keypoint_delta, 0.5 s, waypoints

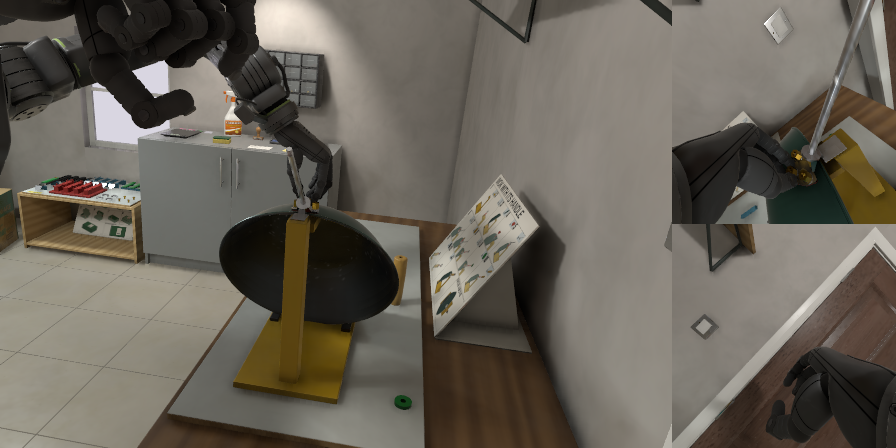R -61 29 264, 63 77 -10, 76 -64 -11, 11, tips 14 23 91, 14 56 92, 5 36 62, -8 34 55, -17 33 50. L -27 224 758, -1 100 0, -100 -1 6, 3, tips 12 -31 104, 18 -49 107, 4 -45 105, -11 -41 102, -24 -42 92. Base. Camera 538, 3 33 94, 100 -8 0

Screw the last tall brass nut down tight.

R500500501496502500503496499t500500500i501499500m500500500r500500500l500500499 L500500502508501505495500491t502494498i499508497m500499500r500501500l500501500 B500500500
